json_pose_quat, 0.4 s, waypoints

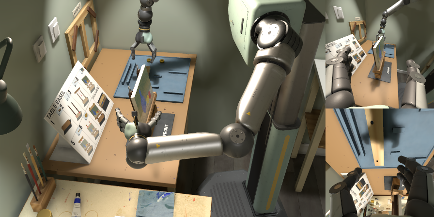R 477 -486 163, 12 25 -96, -96 27 -5, 86, tips 0 -53 145, 23 50 147, 0 50 147, -23 50 147. L 535 187 357, -7 -99 -15, -100 7 -1, 126, tips 0 76 145, 23 -74 147, 0 -74 147, -23 -74 147. Base. Camera 540 1180 1249, -7 -75 -66, -99 12 -3
{"right": {"position": [0.477, -0.486, 0.163], "rotation": [0.126, -0.601, 0.787, 0.061], "gripper": 0.086, "thumb": [0.000, -0.053, 0.145], "index": [0.023, 0.050, 0.147], "middle": [0.000, 0.050, 0.147], "ring": [-0.023, 0.050, 0.147]}, "left": {"position": [0.535, 0.187, 0.357], "rotation": [0.475, 0.516, -0.555, 0.447], "gripper": 0.126, "thumb": [0.000, 0.076, 0.145], "index": [0.023, -0.074, 0.147], "middle": [0.000, -0.074, 0.147], "ring": [-0.023, -0.074, 0.147]}, "base": [0.000, 0.000, 0.000]}

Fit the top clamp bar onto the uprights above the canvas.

{"right": {"position": [0.477, -0.509, 0.099], "rotation": [0.126, -0.600, 0.788, 0.055], "gripper": 0.085, "thumb": [0.000, -0.052, 0.145], "index": [0.023, 0.051, 0.147], "middle": [0.000, 0.051, 0.147], "ring": [-0.023, 0.051, 0.147]}, "left": {"position": [0.534, 0.187, 0.357]}}
